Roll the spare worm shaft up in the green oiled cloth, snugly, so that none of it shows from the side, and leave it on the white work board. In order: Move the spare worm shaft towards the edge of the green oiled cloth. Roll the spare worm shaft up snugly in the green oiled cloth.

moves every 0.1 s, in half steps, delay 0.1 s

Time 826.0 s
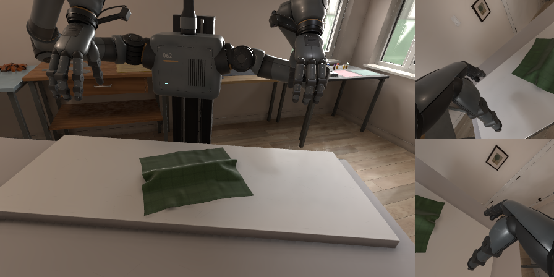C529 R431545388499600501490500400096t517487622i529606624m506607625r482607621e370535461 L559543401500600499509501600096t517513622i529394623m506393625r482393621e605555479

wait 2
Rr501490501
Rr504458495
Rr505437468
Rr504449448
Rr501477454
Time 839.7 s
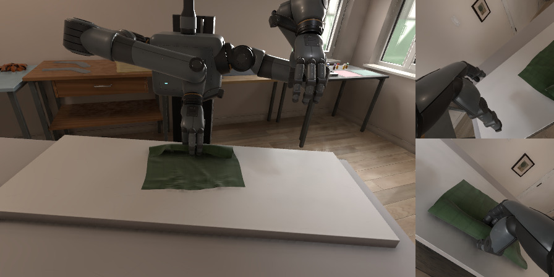C529 R495598410500600495499495400025t515524623i525566624m506566625r487542560e410523437 L559543401500600499509501600096t517513622i529394623m506393625r482393621e605555479

Rt502489501i501512500m500513500r500499505
R500502500t501490501i500504500m500505500r500500502
hold
Rt501493500m500499500
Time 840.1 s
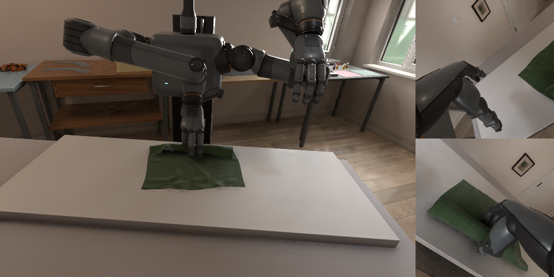C529 R496598410500600496499496400046t517516623i526579624m506579624r487540566e410523437 L559543401500600499509501600096t517513622i529394623m506393625r482393621e605555479

R500502502t500495500m500499500
R500498502
R500488502
R499474504498500500500t500501500
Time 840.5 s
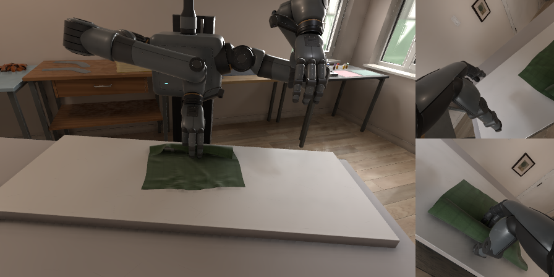C529 R496598410500600496499496400050t517511624i526578625m506578624r487540567e410523437 L559544401500600499509501600096t517513622i529394623m506393625r482393621e605555479

R499460510492500501500t500504500
R500452516488500500500
R500460518488500500500
R500472514490500499500
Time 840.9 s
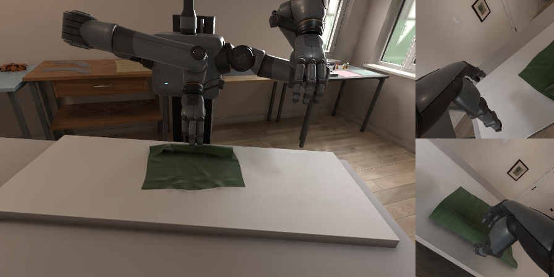C529 R495589412500599490499490401048t517514624i526578625m506578624r487540567e410519438 L559543401500600499509501600096t517513622i529394623m506393625r482393621e605555479

R499486508494500501500
hold
R500500500
hold
Rt500501500
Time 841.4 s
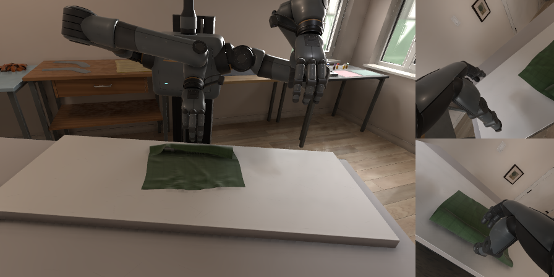C529 R495587414500599486499486401047t517515624i526578625m506578624r487540567e410516439 L559543401500600499509501600096t517513622i529394623m506393625r482393621e605555479

Rt515506501i501510500m500504501r500500501
Rt541528493i503532495m500520503r500499516
Rt552550478i505552482m500544498r499526547
Rt536565461i505547477m500558485r494576546
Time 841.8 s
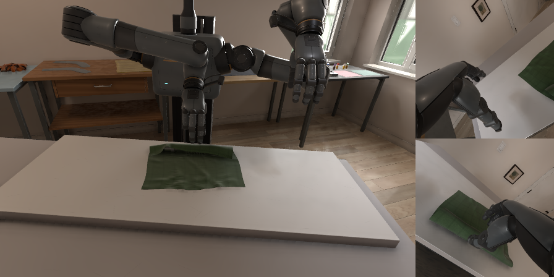C529 R495587414500599486499486401049t547529622i528600623m506591627r487539577e410516439 L559543401500600499509501600096t517513622i529394623m506393625r482393621e605555479

Rt499565456i503528482m500547480r492597516
Ri501511491r493575487
Rt484519487i501507492m500510491r497533482
Rt493505497m500508492r499510491
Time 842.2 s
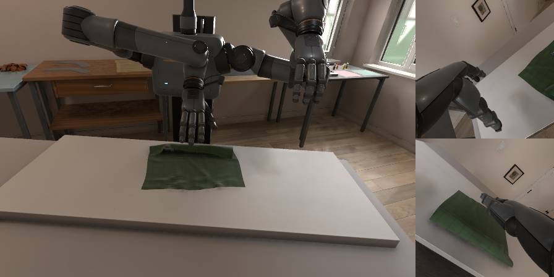C529 R495587414500599486499486401025t562601575i533638602m506646609r479636606e410516439 L559543401500600499509501600096t517513622i529394623m506393625r482393621e605555479

R501502504498502500500r499506493
R504514516494502497500t499501500
R509532533487500496500
R514552555479502493500
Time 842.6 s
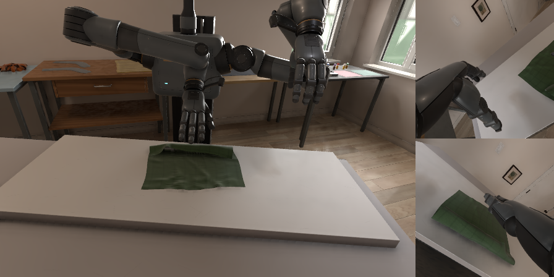C529 R496589416501598483498483402028t559603574i533642596m506653602r478644597e411516439 L559543401500600499509501600096t517513622i529394623m506393625r482393621e605555479

R518568570475504491500
R519570564477502493500
R515562550481502495500e577534489
R508550527e563514500
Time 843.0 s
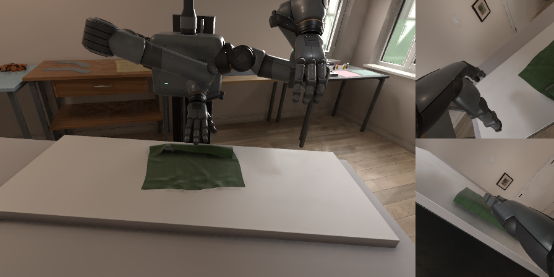C529 R500602428506594466495467406028t558603574i533642596m506653602r478644597e425522435 L560543401500600499509501600096t517513622i529394623m506393625r482393621e605555479

R501538504498500498500e533504502
R498522486r500499501e502504500
R498516472502500500500r500498503
R497516452m500498502
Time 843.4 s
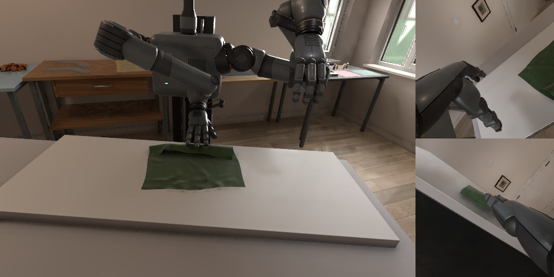C529 R500608429507592462495462408029t558603574i534644594m506655600r478648591e434524435 L559543401500600499509501600096t517513622i529394623m506393625r482393621e605555479

R497516436i500498503r501494508
R497514432m500497503r501493509
R497512432r501492510
R496512430r501493508
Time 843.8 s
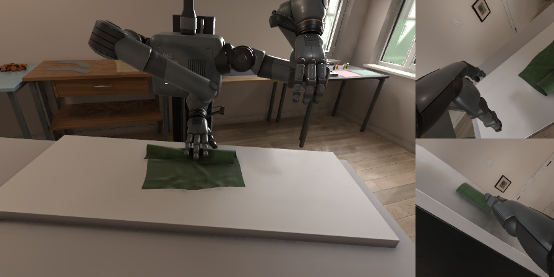C529 R500610415506592462495462408028t558603574i533643596m506652602r478648593e430524435 L559543401500600499509501600096t517513622i529394623m506393625r482393621e605555479

R496514430m500501500r501493508
R498516438i500501499m500501499
R499510450r500497503
R498492474t502499500m500501498r500498503
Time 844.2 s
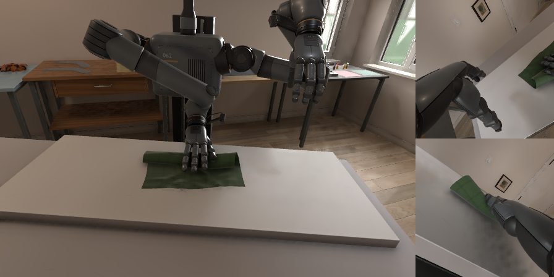C529 R500611402507592462494462408027t557604574i533643597m506653602r478642599e426524435 L559543401500600499509501600096t517513622i529394623m506393625r482393621e605555479

R500476500m500502498r500499501
R500466532r500501499
R500470561r500503496
R499488569m500502497
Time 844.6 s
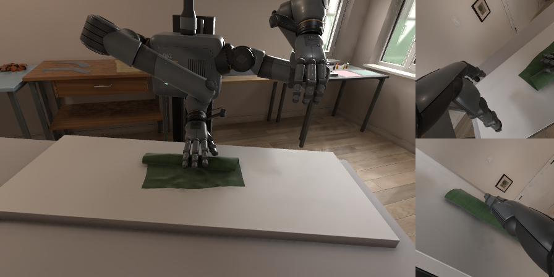C529 R500606405507593463494464407029t559603574i533643596m506653602r478641601e425521436 L559543401500600499509501600096t517513622i529394623m506393625r482393621e605555479

R500504563t499500500
R501518538m500500499r500501499
R502524512m500499501
R500520488
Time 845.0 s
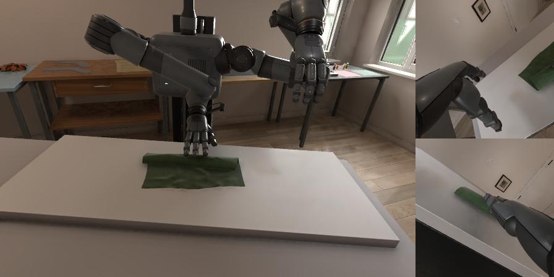C529 R500607415507593463494463407029t558603574i533643596m506654600r478647594e428521436 L560543401500600499509501600096t517513622i529394623m506393625r482393621e605555479

R498516468
R497516448i500498502m500498503r501495506
R497516436e479514497
R498514430i500498503m500498502r501494507
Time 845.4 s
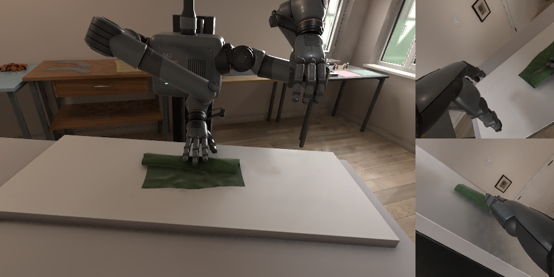C529 R500609407507592462494462408029t558603574i533643596m506654600r478647593e428522435 L559543401500600499509501600096t517513622i529394623m506393625r482393621e605555479

R498512430i500499501m500498502
R498512430i500499500r501495506
R496514430t501500500i500500499m500500499
R496512440t503499500i500501499m500501499r500499501
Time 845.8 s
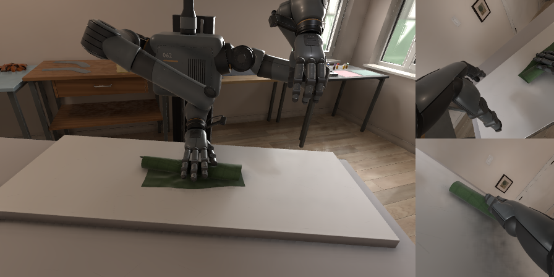C529 R500610393507592462494462408026t556604574i533641597m506652602r478642599e425524435 L559543401500600499509501600096t517513622i529394623m506393625r482393621e605555479

R498506454t503499500
R499486478r500501500
R501470504r500501499
R501466538r500501498
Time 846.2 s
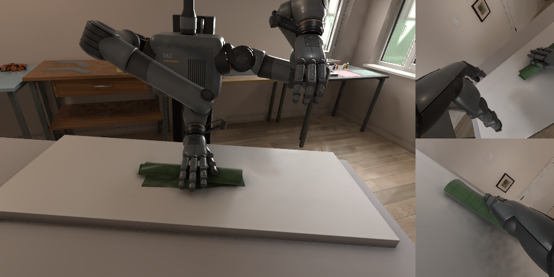C529 R500609385507593463494464407028t558603574i533643596m506653601r478643599e424525435 L559544401500600499509501600096t517513622i529394623m506393625r482393621e605555479

R499474565r500502497
R501482566t499500500r500503496
R501490554
R500498530
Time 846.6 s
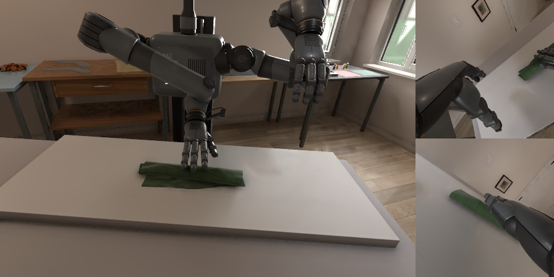C529 R500604398507593463494464407028t558603574i533643596m506653601r478642600e423520436 L559543401500600499509501600096t517513622i529394623m506393625r482393621e605555479

Rt500501500
Rt499501500
Rt500500501
hold
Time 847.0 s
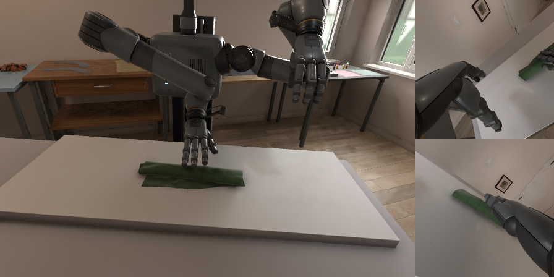C529 R500604400507593464494464407028t558604574i533643596m506653601r478642601e424519436 L559543401500600499509501600096t517513622i529394623m506393625r482393621e605555479

R500508502
R500516502
R500522502t500500499
R500524500
R498520488r500501498
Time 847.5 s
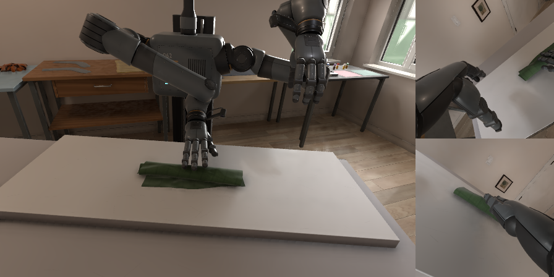C529 R500606400507593463494463407028t558603574i533643596m506653601r478644598e425521436 L559543401500600499509501600096t517513622i529394623m506393625r482393621e605555479

R498516472r500501498
R497516452r500500499
R498518440r500499500
R499518436r500498501
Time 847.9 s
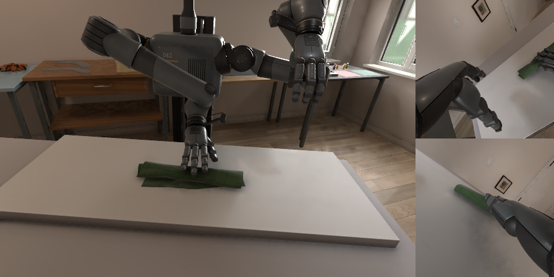C529 R500608395506592462495462408028t558603574i533643596m506653601r478648593e425522435 L559543401500600499509501600096t517513622i529394623m506393625r482393621e605555479

R500516437r500497502
R500514437r500496502
R500514437r500497501
R499514448
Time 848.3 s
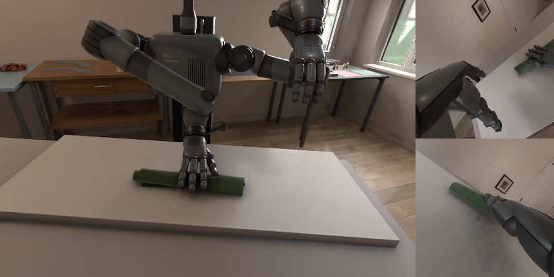C529 R500610381506592462494462408028t558603573i533643596m506653601r478647594e425525435 L559543401500600499509501600096t517513622i529394623m506393625r482393621e605555479

R499510462t500500501r500498502
R500504482t501500501r500499503
R499504496t501500501
Rr500499503
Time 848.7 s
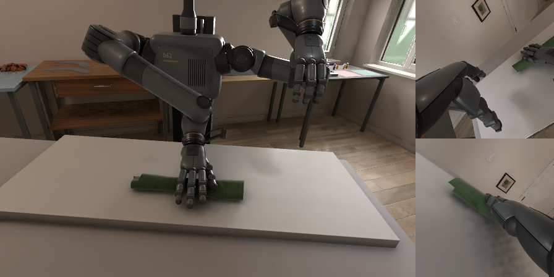C529 R500611373507593463494463407028t558603574i533643596m506653601r478644596e425527434 L559543401500600499509501600096t517513622i529394623m506393625r482393621e605555479

Rt501499500r500500501
R500504500t501500500
R502498500
R502490502 L500500500
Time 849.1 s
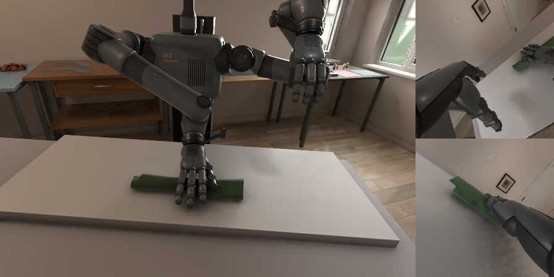C529 R499611372507593463495463407028t558603574i533643596m506653601r478645596e425527434 L559543401500600499509501600096t517513622i529394623m506393625r482393621e605555479

R501474506
R500456512t499500500
R500440528
R500432544
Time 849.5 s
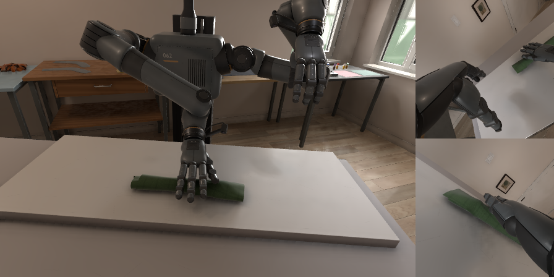C529 R500606374507593464494464407028t559603574i533643596m506653601r478644597e424524435 L559543401500600499509501600096t517513622i529394623m506393625r482393621e605555479

R502426556
R500424563
R500424563
R500432557
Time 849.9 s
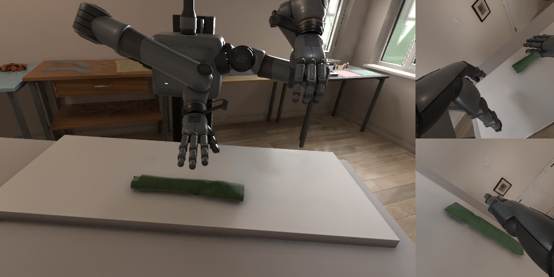C529 R500590385507593463494464407028t558603574i533643596m506653601r478644597e420513439 L559543401500600499509501600096t517513622i529394623m506393625r482393621e605555479

R502448542
R502466528
R500484512
hold
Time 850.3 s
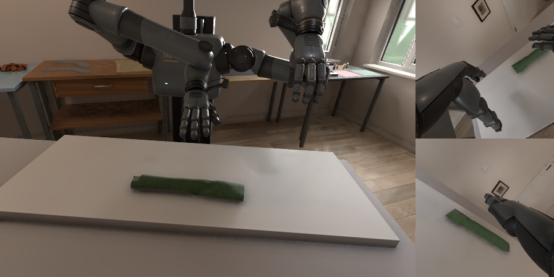C529 R500579394507593463494464407028t558603574i533643596m506653601r478644597e417505442 L559543401500600499509501600096t517513622i529394623m506393625r482393621e605555479

R500500500
hold
hold
hold
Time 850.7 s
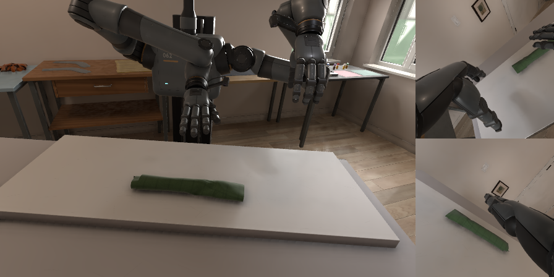C529 R500578395507593464494464407028t558603574i533643596m506653601r478644597e417505443 L559543401500600499509501600096t517513622i529394623m506393625r482393621e605555479

hold
hold
hold
hold
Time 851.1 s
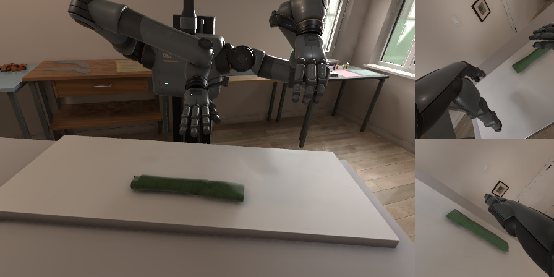C529 R500578395507593464494464407028t558603574i533643596m506653601r478644597e417505442 L559543401500600499509501600096t517513622i529394623m506393625r482393621e605555479

done
